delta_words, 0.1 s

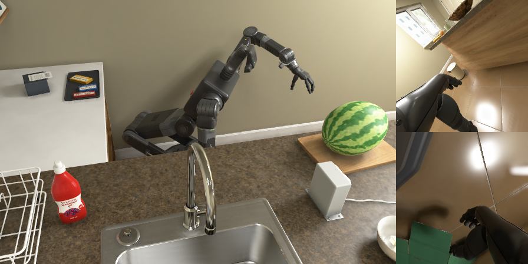R 207 1614 1315, -55 53 -64, 60 79 14, 55, tips 15 12 124, 21 82 125, 4 82 125, -12 83 121, -27 84 109. L 637 960 1768, 14 98 -12, -77 18 62, 96, tips 16 12 123, 21 -104 125, 4 -107 125, -13 -107 121, -28 -104 102. Base. Camera 1740, 1 59 81, 100 -2 0

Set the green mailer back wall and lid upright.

R left 19 down 31 near 16 tipaway 0 open 1t500500500i500500500m500500500r500500500 L right 0t500500500i500499500m500500500r500500500l500500500 B500500500
